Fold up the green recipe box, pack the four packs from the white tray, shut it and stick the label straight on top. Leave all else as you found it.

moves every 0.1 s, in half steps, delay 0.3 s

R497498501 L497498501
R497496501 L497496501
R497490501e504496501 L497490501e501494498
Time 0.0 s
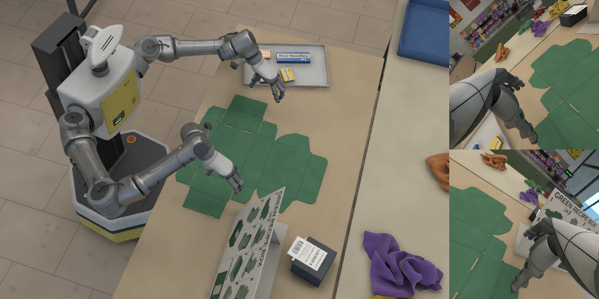C557 R508891479500600500587500451104t509490633i525612635m507613635r489613631e415860443 L547888575500600500413500549104t509510633i525388635m507387635r489387631e519900649

R498482499e502486501 L498482499e501484498
R498474499e502478501 L498472499e501476498
R497468501e502472501 L497466501e501470498
R497460501e504468501 L497458501e501464496
R497452501e504462501 L497452501e502458494
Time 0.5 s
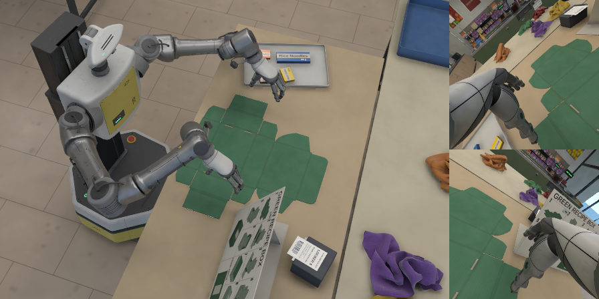C557 R508889479500600500587500451104t509490633i525612635m507613635r489613631e415856443 L547886575499600500413500549104t509510633i525388635m507387635r489387631e519896649

R497452501e504462501 L498452499e501458496
R498458499e504464501 L498458499e501462498
R498462499e502466501 L497462501e499466497
R498462499e502464501 L497462501e499466497
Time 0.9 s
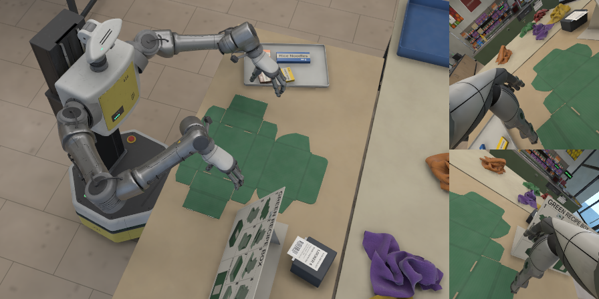C557 R508880479500600500587500451104t509490633i525612635m507613635r489613631e415848443 L547877575500600500413500549104t509510633i525388635m507387635r489387631e519888649

R497458501e502462501 L496458500e501462498
R497460501e504466501 L496460499e501462498
R497462501e504468501 L498460499e501464498
R498466499e504470500 L498464499e499468497
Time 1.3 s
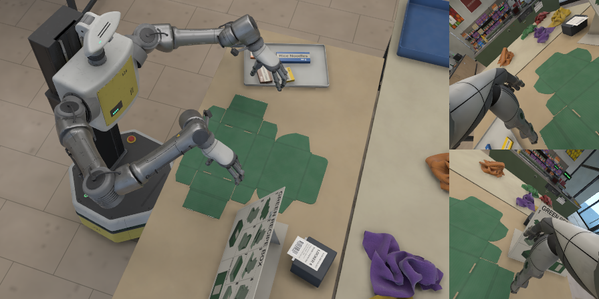C557 R508872479500600500587500451104t509490633i525612635m507613635r489613631e415840443 L547869575499600500413500549104t509510633i525388635m507387635r489387631e519880649

R498460499e503464499 L497460501e499464497
R497454501e502458501 L497456501e500458500
R496454500e502460501 L497456501e501460498
R496458500e504462501 L497456501e501462496
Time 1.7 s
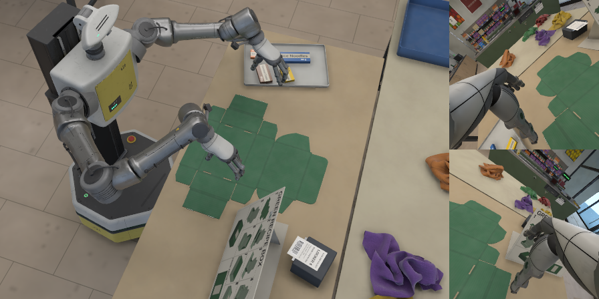C557 R508865479500600500587500451104t509490633i525612635m507613635r489613631e415832443 L547861575499600500413500549104t509510633i525388635m507387635r489387631e519872649

R498460499e504464501 L498458499e501462496
R497462501e504466501 L496462499e501464498
R497462501e504466501 L496462500e501464498
R497462501e504468500 L497462501e499466497
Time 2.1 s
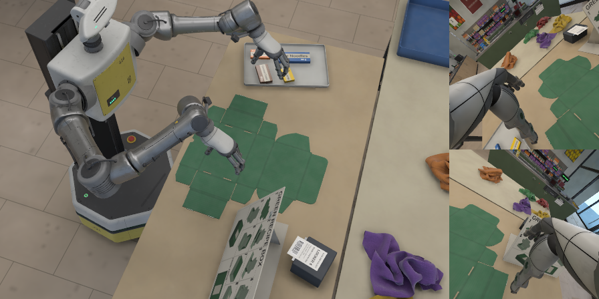C557 R508856479500600500587500451104t509490633i525612635m507613635r489613631e415824443 L547852575500600500413500549104t509510633i525388635m507387635r489387631e519863649

R497458501e504462500 L497456501e499462497
R497454501e504458501 L497454501e501456498
R498458499e502462501 L497458501e501460498
R496460499e504466501 L497460501e501464498
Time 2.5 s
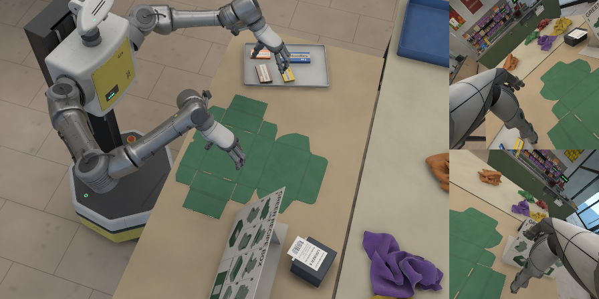C557 R508848479500600500587500451104t509490633i525612635m507613635r489613631e415816443 L547844575499600500413500549104t509510633i525388635m507387635r489387631e519855649

R498460499e504466501 L498460499e501464496
R497464501e504468501 L496464499e501466498
R497464501e504468501 L496464500e499468497
R497460501e504464500 L497460501e499464497
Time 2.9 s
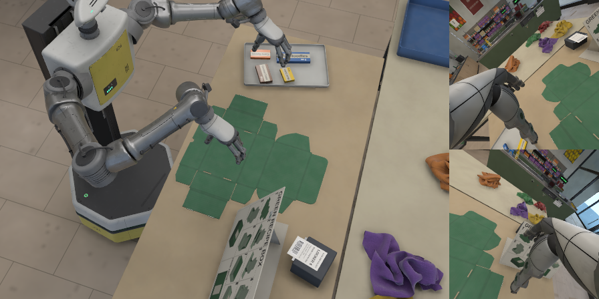C557 R508839479500600500587500451104t509490633i525612635m507613635r489613631e415807443 L547836575499600500413500549104t509510633i525388635m507387635r489387631e519847649

R497454501e504460501 L497454501e501458496
R496460500e504466501 L497460501e501462498
R496462500e504468501 L497462501e501466498
R498466499e504468500 L498464499e499468497
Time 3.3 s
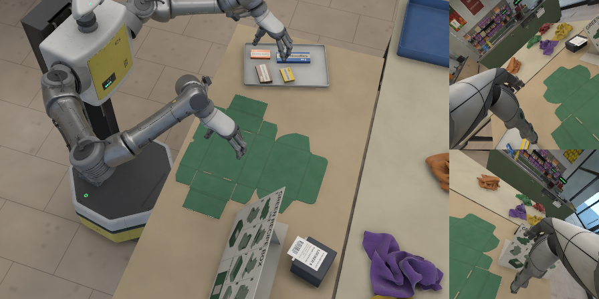C557 R508831479500600500587500451104t509490633i525612635m507613635r489613631e415799443 L547828575499600500413500549104t509510633i525388635m507387635r489387631e519839649

R498458499e504462501 L496456499e500460496
R497456501e504460501 L496454500e501458498
R496456500e504462501 L496456500e501460498
R496458500e504464501 L497460501e501462498
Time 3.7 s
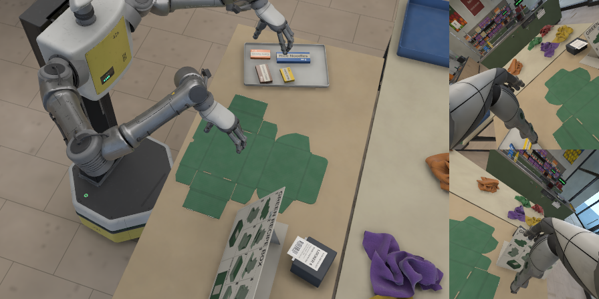C557 R508824479500600500587500451104t509490633i525612635m507613635r489613631e415791443 L547820575499600500413500549104t509510633i525388635m507387635r489387631e519831649

R497462501e504466501 L497464501e499466497
R497470501e504468500 L497468501e498470499
R497478501e503474499 L498476499e498476499
R497486501 L496484499e499482502
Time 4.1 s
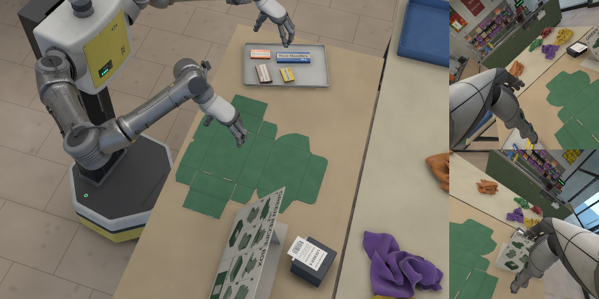C557 R508815479500600500587500451104t509490633i525612635m507613635r489613631e415783443 L547812575500600500413500549104t509510633i525388635m507387635r489387631e519823649

Le501494498
hold
R496496499
L497496501
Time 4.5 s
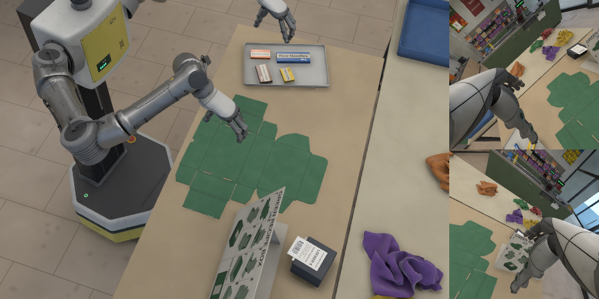C557 R508811479500600500587500451104t509490633i525612635m507613635r489613631e415779443 L547808575499600500413500549104t509510633i525388635m507387635r489387631e519819650

R496496500
hold
R500500506503500499500
R503508514511502498500
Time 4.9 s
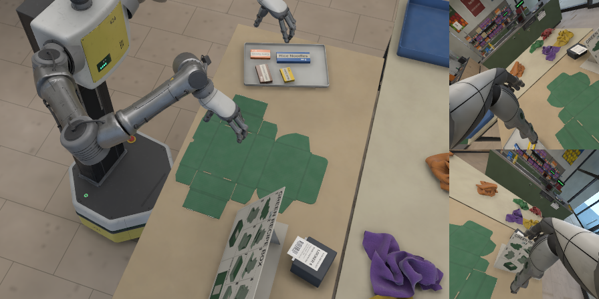C557 R508811479500600500587500451104t509490633i525612635m507613635r489613631e415779443 L547808575499600500413500549104t509510633i525388635m507387635r489387631e519819649

R508518524523506496500
R513528537534510496500e508530497
R517534550546514497500e508536497
R521534562560518495500e510544497
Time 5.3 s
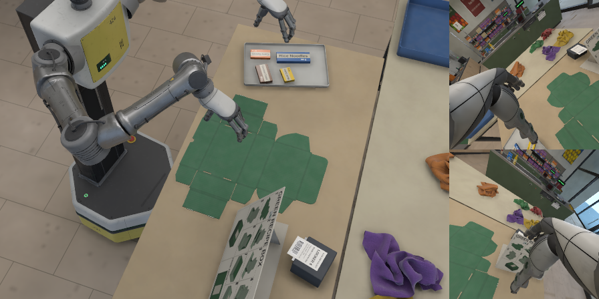C557 R509812481500600506587502450104t509490633i525612635m507613635r489613631e416782442 L547808575500600500413500549104t509510633i525388635m507387635r489387631e519819649

R523532569572524496500e507560494
R526522577584530499500e508562497
R525508579597538504500e502572494
R527486575610544509500e500576494
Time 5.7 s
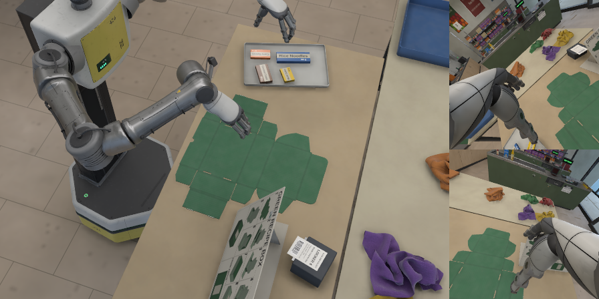C557 R513819494506591540581519445104t509490633i525612635m506613635r489613631e417790442 L547808575499600500413500549104t509510633i525388635m507387635r489387631e519819649

R525454561623550514500e491574495
R520424542632552519500e480566490
R511392515637550523500e471552487
R501374487635544527500e465544484
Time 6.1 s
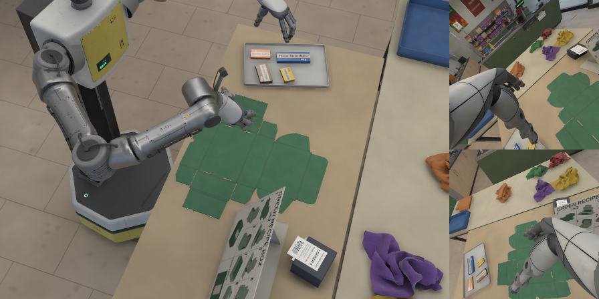C557 R520818511521545587564561453104t509490633i525612635m506613635r489613631e417803441 L547808575499600500413500549104t509510633i525388635m507387635r489387631e519819650

R491360462634538531500e461532485
R485364440632534536500e457522483
R480380424632530541500e455514483
R479408410631528545500e455510483
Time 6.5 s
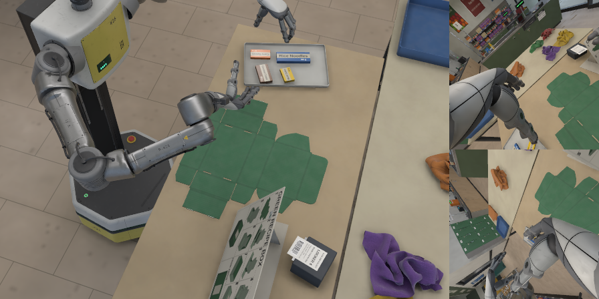C557 R524792513552466578541591512104t509490633i525612635m506613635r489613631e410810437 L547808575499600500413500549104t509510633i525388635m507387635r489387631e519819649

R483442401629526550500e455508484
R485480402626524558500
R482518407624524561500
R477552420618524565500e455506489
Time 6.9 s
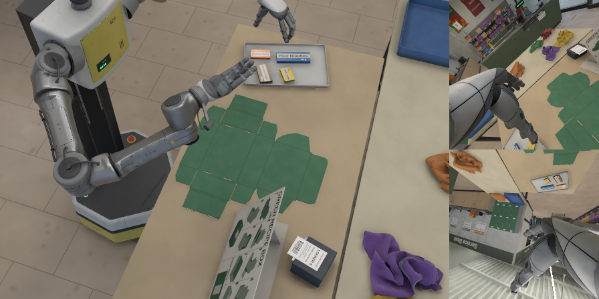C557 R522768494580442516525556579104t509490633i525612635m506613635r489613631e399809433 L547808575499600500413500549104t509510633i525388635m507387635r489387631e519819649

R471580437611526567500
R461602457603528570500
R448614473595530571500e458490492
R435620492584530571500e462488494
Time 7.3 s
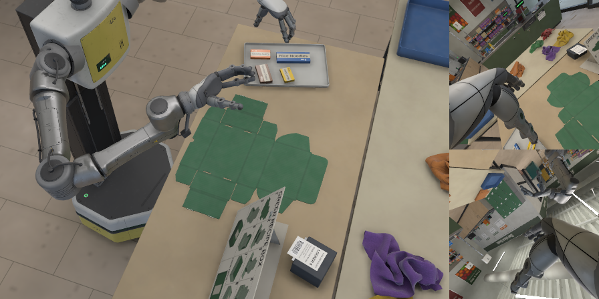C557 R520776474595494469530488595104t509490633i525612635m506613635r489613631e389809430 L547807575499600500413500549104t509510633i525388635m507387635r489387631e519819649

R422622506573530571500e465488495
R414616516563530570500e467484496
R408606520554530566500e474484496
R409592525545528561500e477486498
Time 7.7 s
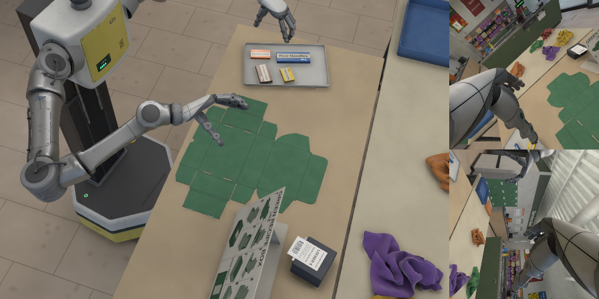C557 R508804469573560468563457565104t509490633i525612635m506613635r489613631e379807429 L547808574499600500413500549104t509510633i525388635m507387635r489387631e519819649

R410578527537524555500e479486498
R415564525528522550500e486490499
R425552522520518542500
R440538517515514534500
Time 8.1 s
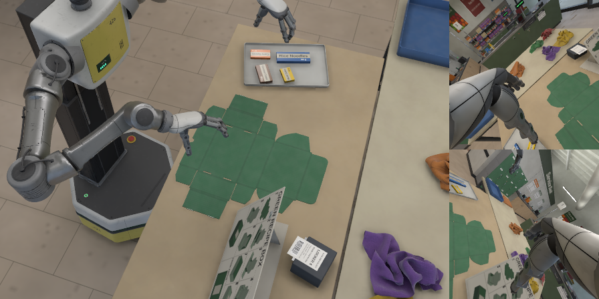C557 R488827474533594487590473535104t509490633i525612635m506613635r489613631e373804428 L547807574499600500413500549104t509510633i525388635m507387635r489387631e519819649

R454524512510510525500
R470514510505506515500
R485506505502502507500
hold
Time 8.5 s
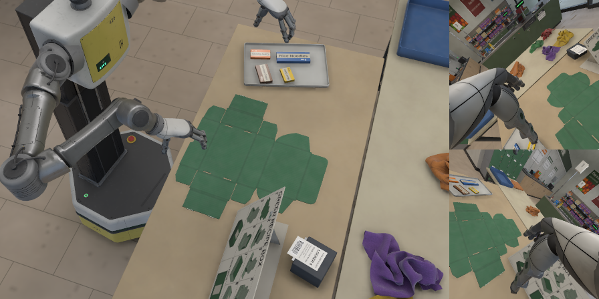C557 R472838478505600498598496521104t509490633i525612635m506613635r489613631e369802428 L547807574500600500413500549104t509510633i525388635m507387635r489387631e519819649

hold
R499498502500500500500
hold
B501500502
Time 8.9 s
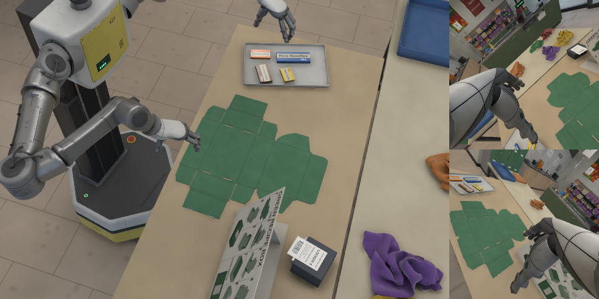C557 R469839479500600500598500519104t509490633i525612635m506613635r489613631e369802428 L547807574500600500413500549104t509510633i525388635m507387635r489387631e519819649

B505498513
B513495530
B519493544
B521493548
B518494541
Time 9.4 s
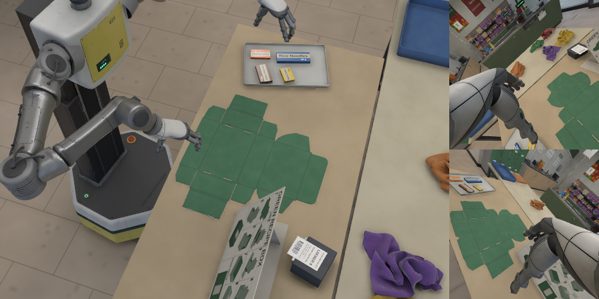C557 R472839480500600500598500521104t509490633i525612635m506613635r489613631e377802426 L547807578500600500411500546104t509510633i525388635m507387635r489387631e518819653

B511496525
hold
R486492503
hold
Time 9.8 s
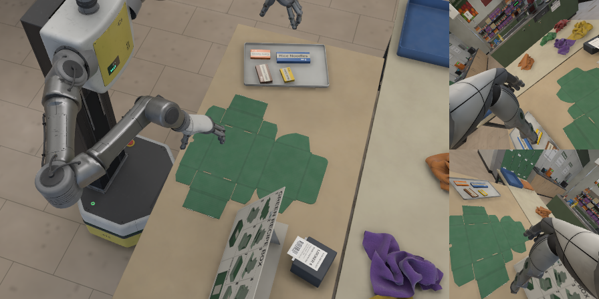C557 R492840486499600500594501533104t509490633i525612635m506613635r489613631e400802421 L555808592499600500406499535104t509510633i525388635m507387635r489387631e515819663

hold
hold
hold
hold
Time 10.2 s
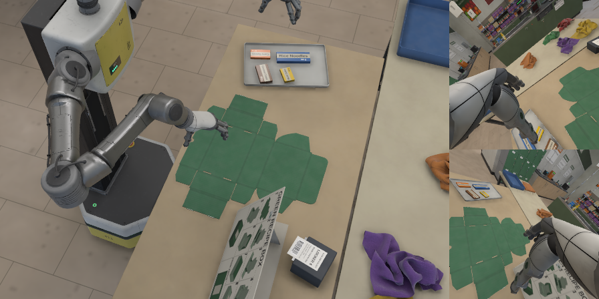C557 R491839487500600500594500534104t509490633i525612635m506613635r489613631e400802421 L552807594500600500406500535104t509510633i525388635m507387635r489387631e515819663

hold
hold
hold
hold
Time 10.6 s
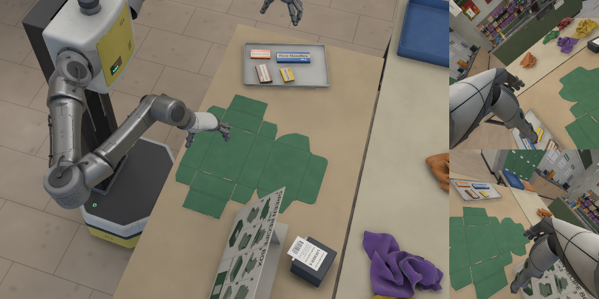C557 R492839487499600500594500534104t509490633i525612635m506613635r489613631e401802421 L554808593499600500406499535104t509510633i525388635m507387635r489387631e515819663

Li498500500m499509500r500503500
Li496500500m499532493r499526500
Li493500500m499556471r499558482
Li494500500m501551453r500563454
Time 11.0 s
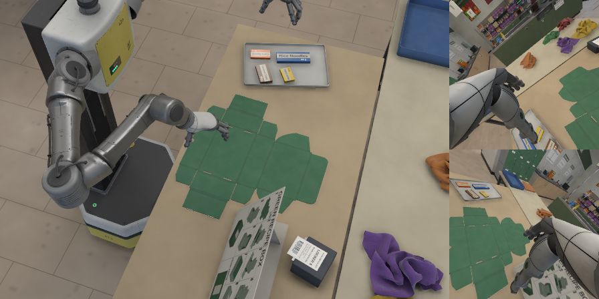C557 R492839487500600500594500534104t509490633i525612635m506613635r489613631e401802421 L554808593499600500406500535104t509510633i525388635m506388635r489387631e515819663

Li496500500m502530455r501539446
Lr502513463
Li499500500m500503490
Lm500501497r501500493
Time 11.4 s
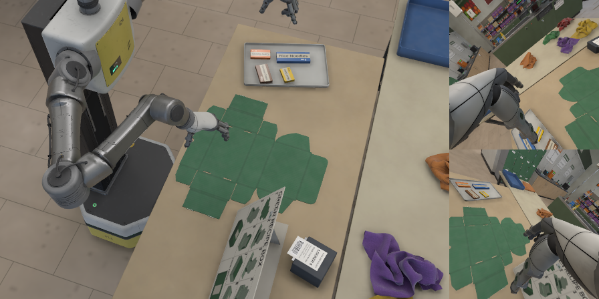C557 R492839487500600500594500534104t509490633i525612635m506613635r489613631e400802421 L554807593500600500406500535076t509510633i518388635m506448597r488453600e515819663

hold
Ri498500500m499491500r500497500
Ri496500500m499468493r499473500
Ri493500500m499444471r499442481
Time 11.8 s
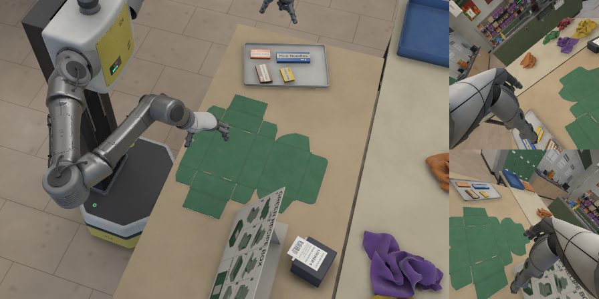C557 R492839487500600500594500534104t509490633i525612635m506613635r489613631e401802421 L554807593500600500406500535073t509510633i516388634m507453581r490457573e515819663

Ri494500500m501449453r500438454
Ri496500500m502470455r501462446
Rr502487464
Rm500497490
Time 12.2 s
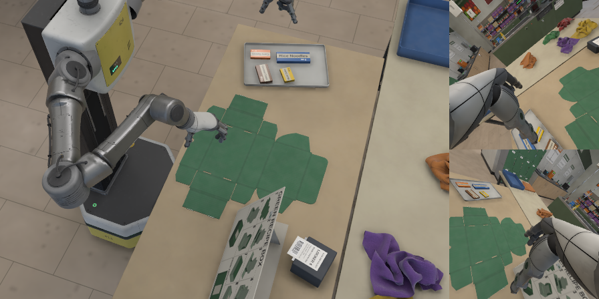C557 R492839487500600500594500534082t509490633i519612635m504565617r487567622e400802421 L554807593500600500406500535074t509510633i516388634m507453580r490457571e515819663

Rr501500493
R500504504500498500500 L492508499498502499500t501496501i500502501e496500511
R506528517500490500500 L474550494496510499500t501493501i500505501e474506554
R514550531498480499500 L454594491492516499500t502490501i500508501e451510593
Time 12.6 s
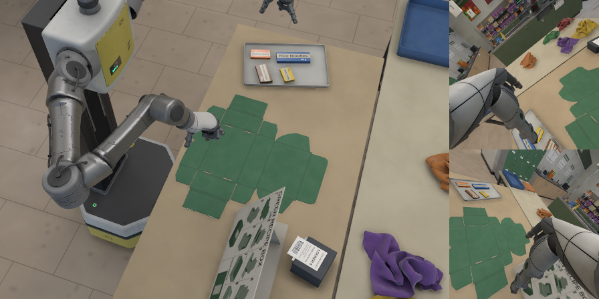C557 R492839487500600500594500534073t509490633i517610635m507547581r489542576e400802421 L554807593500600500406500535074t509510633i516388634m507453580r490457571e515819663

R517562539498476499500 L442618490489520500500t502490500i500510500e442534589
R517564539498476499500 L440622489489522500500t502491500i500510500e446564562
R518566537500476500500 L440620488489522500500t502491497i500510498
R519566535501476498500 L440620483489522500500t502491494i500510495
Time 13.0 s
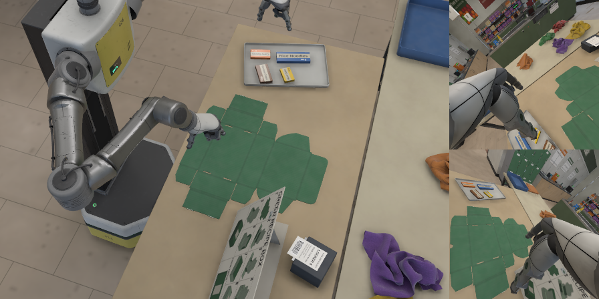C557 R494846491500600499590501543072t509490633i517610635m506547580r490544571e406809422 L548820591500600497409502541061t510501634i516395636m507453580r490457571e507822677

R519562535499476497500 L440618483489522500500t503490491i500510491
R516564536499476497500 L439618485489520500500i500508492
R516562536499478497500 L441618486489520500500t501496495i500504495
R516562536500478500500 L442616484489520500500t501497497i500503497
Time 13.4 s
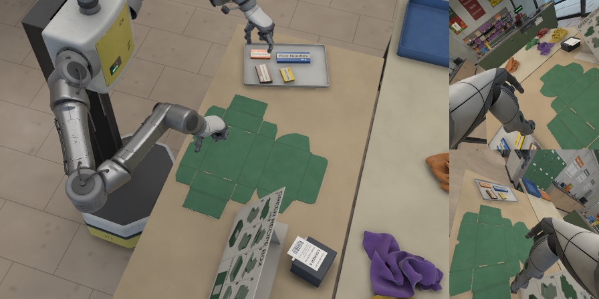C557 R498860498500600499582501558072t509490633i517610635m506547580r490544571e413819426 L536846588500599490417506555041t513488630i516410632m507453580r490457571e495839686

R517564534500476500500 L439610476489520500500t500498502i500503500m500500499
R519564535499476497500 L432602465487518499500t500490501i501511498m500500497r500500497
R519564535499476497500 L426588448487514499500t500500499i500500499m499500500r499500500
R517564534498476499500 L421578437489512502500t500498499i500502498m500500501
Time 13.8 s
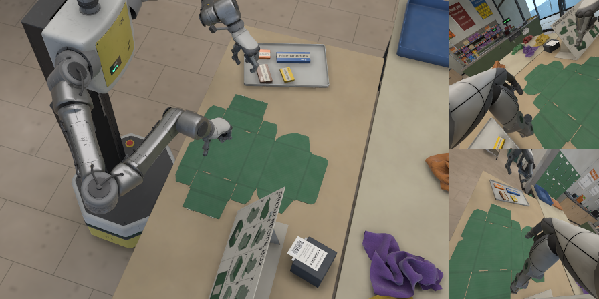C557 R502874506500600498571501571072t509490633i517610635m506547580r490544571e421828430 L524870584498599483426510566031t514482623i517417625m507453580r490457571e480857689

R517562534500478500500 L418572429488512504500t499504498i499494500r500500502
R519562535501478498500 L417572427486510503500t500502498
R518564537499476497500 L416570424487510501500
R516564536499476497500 L415570426487510501500
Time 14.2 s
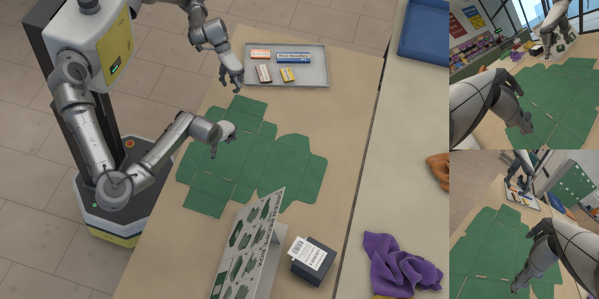C557 R506888513501600497557502582072t509490633i517610635m506547580r490544571e428836436 L509889573495597475433515573027t515480624i517421623m506453580r489457571e467874682

R517562534498476499500 L417570427486512503500
R516556532498480499500 L425562434488510504500
R509532521501488498500 L455536461493506502500
R502510507501496498500 L484512487
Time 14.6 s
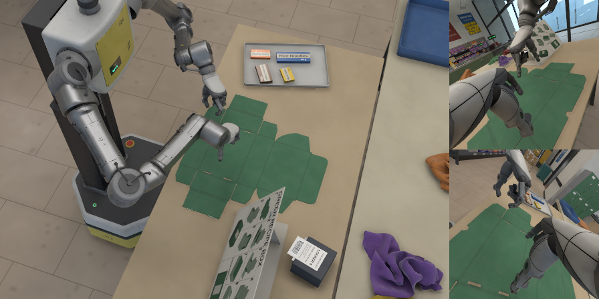C557 R511902521502600497542501591072t509490633i517610635m506547580r490544571e436842443 L491904557492594467438521576030t514481622i516417624m507453580r489457572e451888671

hold
hold
hold
hold
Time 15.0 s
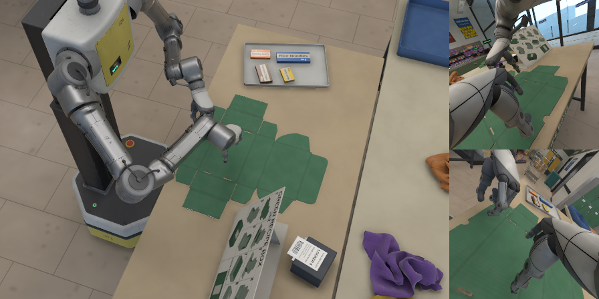C557 R512908524502600497535502594072t509490633i517610635m506547580r490544571e438844446 L483910549489592463441524577030t514481622i516417624m507453580r489457572e446891668

hold
R497496501
hold
hold
hold
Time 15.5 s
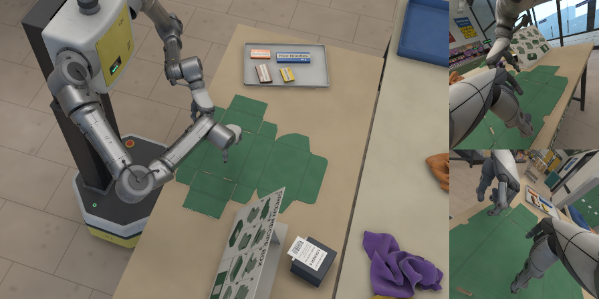C557 R512908524503600497535502594072t509490633i517610635m506547580r490544571e438844446 L483910549489592463441524577030t514481622i516417624m507453580r489457572e447891668

R502524507 L491520501
R504548512 L483542500
R502560516 L481552499
R503556514 L484550498
R502548511 L486544499
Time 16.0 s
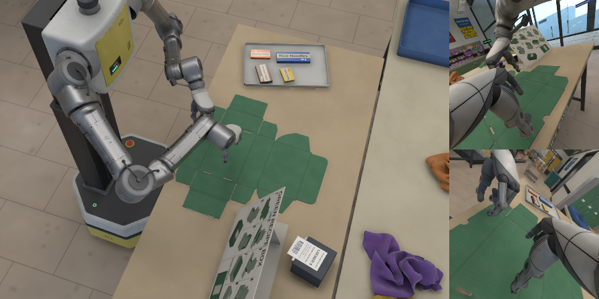C557 R513911525502600497535502594072t509490633i517610635m506547580r490544571e438847448 L482913549489592463441524577030t514481622i516417624m507453580r489457572e444892668

R500536506 L489532500
R497528503 L496524500
R497522501 L497518501
R497512501
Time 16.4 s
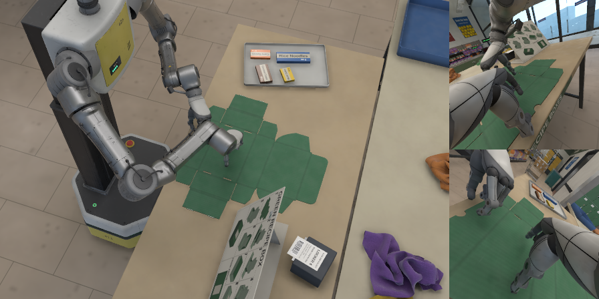C557 R514922527502600497535502594072t509490633i517610635m506547580r490544571e439852452 L480923549489592463441524577030t514481622i516417624m507453580r489457572e438893668

R498508499i500502499 L498502499
Ri500503499 L500500500
hold
Ri500504499
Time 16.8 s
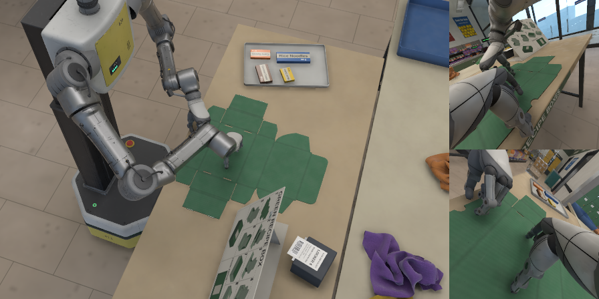C557 R514925528503600498535500594073t509490633i516610635m506547580r490544571e438854453 L479926549489592463441524577030t514481622i516417624m507453580r489457572e437893668

R498512499 Lt500500501
R497518501i500503499
R497524501i499503499
R497526501
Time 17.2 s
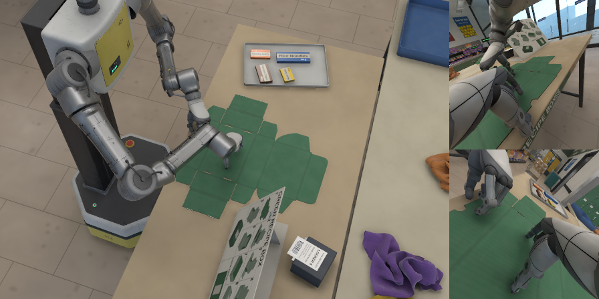C557 R514925528503600499535500594073t509490633i517611635m506547580r490544571e438854453 L479926549489592463441524577030t515481622i516417624m507453580r489457572e437893668

hold
R498526499i500504498
hold
Rt500502500
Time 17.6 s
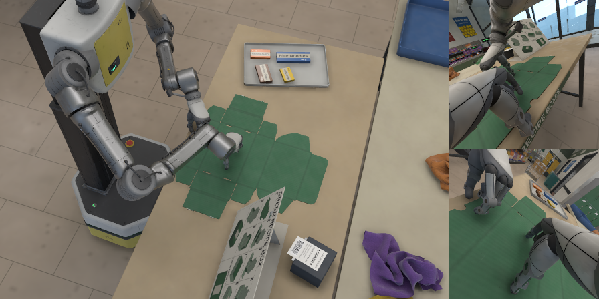C557 R514926528504600499535499594074t509489633i516611635m506547580r490544571e438854453 L479926549489592463441524577030t514481623i516417624m507453580r489457572e437893668

R498526499 L503500499t500501500
R498530499t500503501i500506498 L510500497
R498532499 L519500495
R498534499 L523500492
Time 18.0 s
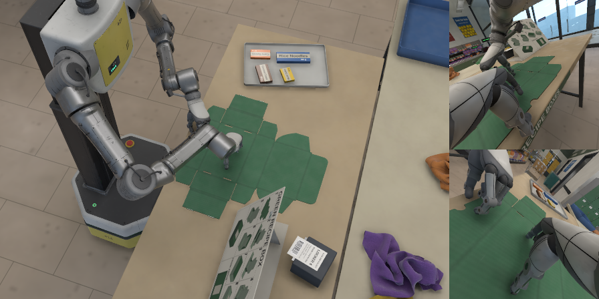C557 R514926528504600499535499594074t509488632i516610635m506547580r490544571e438854453 L479926549489592463441524577030t515481622i516417624m507453580r489457572e438893668

Rt500504501 L522500493
hold
Ri501504499 Lt501496500
R494534498t501505501 L507502498t501494500
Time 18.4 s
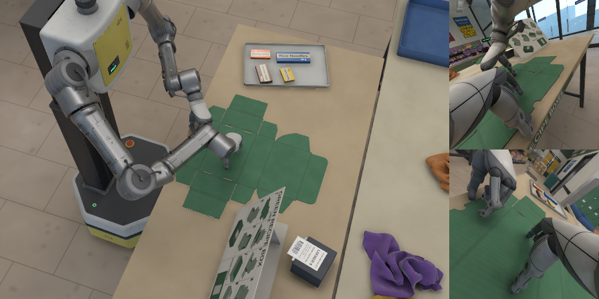C557 R514926528505600499535499594074t509489633i516612634m506547580r490544571e438854453 L482926548489592463441524577034t514485622i516417624m507453580r489457572e441893666

Ri503501500 Lt501493500
Rt501506502 Lt501492499
Ri503500501 Lt501491499
R496536499t501507502 Lt502491499
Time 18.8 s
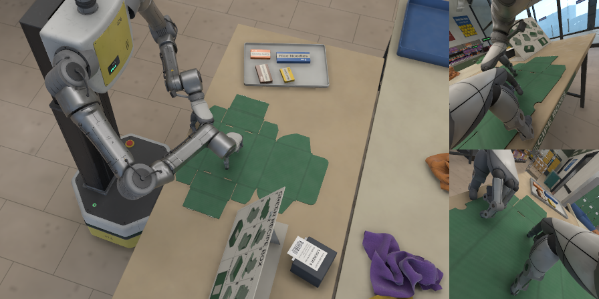C557 R514926528505600498535500594077t508488632i515615633m506547580r490544571e439854454 L483926548489592463440524577035t514486622i516417624m507453580r489457572e441893666

Ri503498501 L507492498t502490499
Rt501507501i503498501 L510480497t502489499
Ri503497502 L515466495t502489499
Rt501507501i504496502 L519458495t502488499
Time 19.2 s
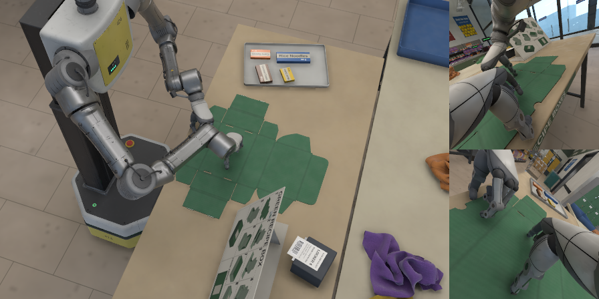C557 R514926528505600498535500594077t509488632i515615633m506547580r490544571e439854454 L483926548489592463440523577034t514485622i516417624m507453580r489457572e441893666

R494536500t501506501 L525454490t502486498
Ri504495502 L530454490
Ri504494502 L524470492t503484497
L515488495t503484497
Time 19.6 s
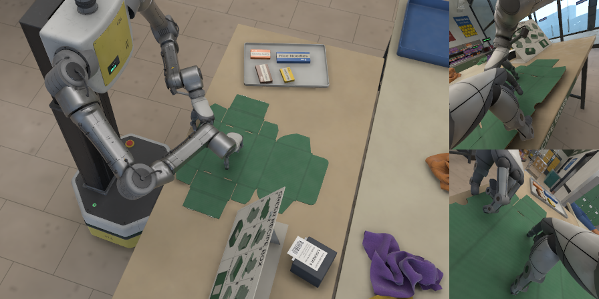C557 R514926528504600498536501593077t509488632i516615633m506547580r490544571e439854454 L484919547489592463440524577035t514486623i516417624m507453580r489457572e445893665

Ri504494503
Lt502486498
Ri504493503 L506502496
Lt502488498
